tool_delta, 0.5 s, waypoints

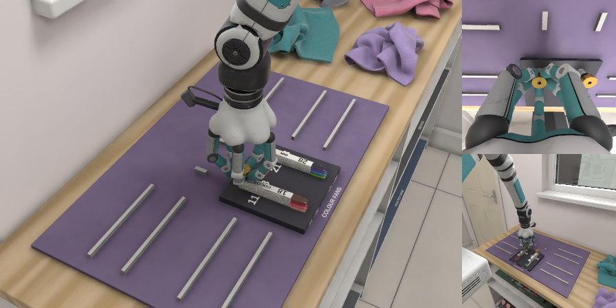R 22 651 687, 0 100 0, 99 0 15, 20, tips 0 -17 146, 17 -6 145, 11 15 146, -11 15 146, -17 -6 146. Base. Camera 713, 0 67 74, 100 -1 0

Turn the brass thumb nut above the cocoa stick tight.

R500501500500500524486t500508496i490505494m494489494r506490494l511505494 B500500500
